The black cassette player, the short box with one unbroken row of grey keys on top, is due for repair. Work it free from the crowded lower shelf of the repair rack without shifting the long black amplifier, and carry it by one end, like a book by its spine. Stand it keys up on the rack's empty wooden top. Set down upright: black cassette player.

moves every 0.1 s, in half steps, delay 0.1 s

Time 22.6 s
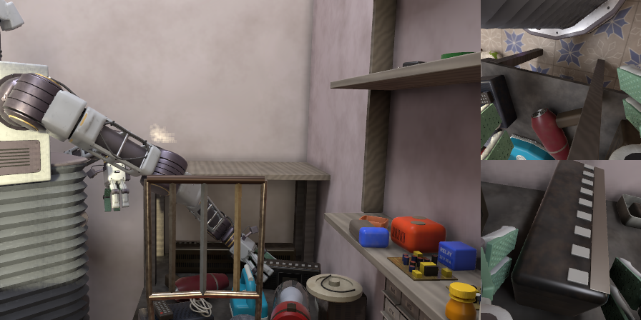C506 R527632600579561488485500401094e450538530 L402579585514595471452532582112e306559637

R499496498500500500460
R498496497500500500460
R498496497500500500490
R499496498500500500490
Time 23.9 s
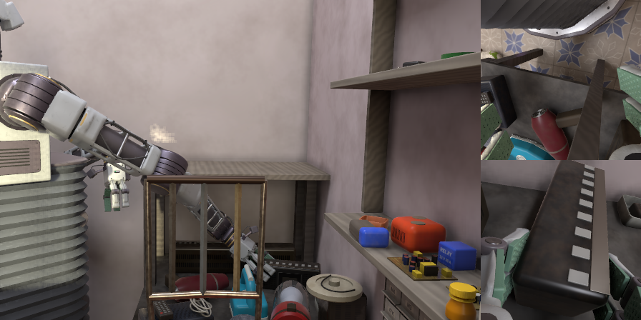C506 R526631600578561488485500401073e451538529 L402579585514595471452532582112e306559637

R493444470499494496500e543464447
R491436459501490494500
R489432453499488496500
R490428450499488496500
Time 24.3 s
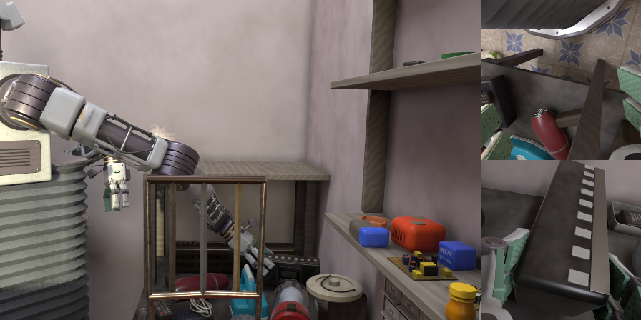C506 R525623594578562493490500400073e461531516 L402579585514595471452532582112e306559637

R486418453499488496500
R484406452501486494500
R480392457501488494500
R478384464499492496500
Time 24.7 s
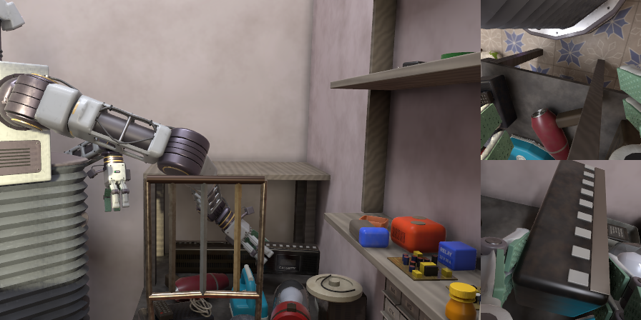C506 R522609583578563501500500400073e468521496 L402579585514595471452532582112e306559637

R476378475499494496500e510448447
R475378481500494493500
R475376487
R473376488501498494500
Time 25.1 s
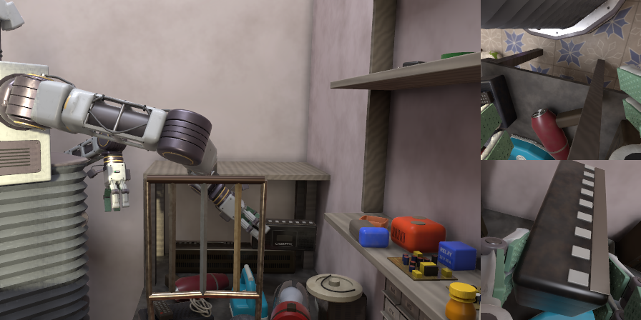C506 R517587577578563505506500400073e470510481 L402579585514595471452532582112e306559637

R474374492
R472376493
R472374499e500466487
R470372500e501464494
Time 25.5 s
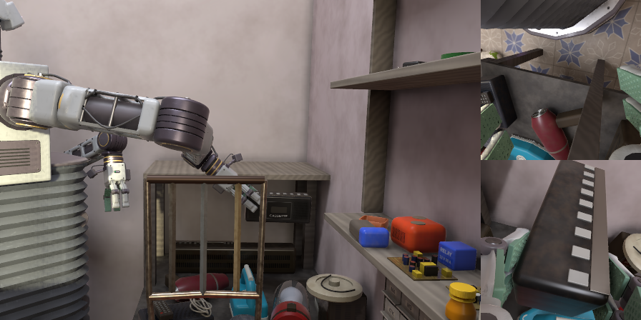C506 R511564574578563505507500400073e470503473 L402579585514595471452532582112e306559637

R469376506
R466376511
R459384526501498494500
R452390542501494494500
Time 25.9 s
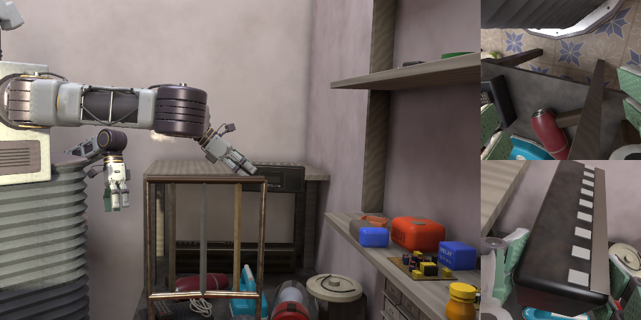C506 R505541575578563505507500400073e470496472 L402579585514595471452532582112e306559637

R443410561502486493500
R438430577502482493500e509476561
R432456589501478494500
R434472595501476494500
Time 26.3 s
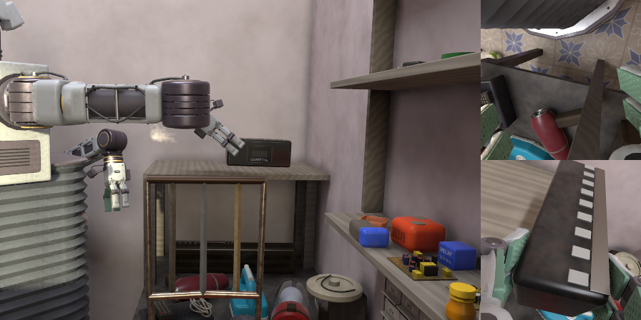C506 R495524586577563511515500401072e472492481 L402579585514595471452532582112e306559637

R437490596502474496500
R443500594504476495500
R450510583504482495500
R461514568502488496500
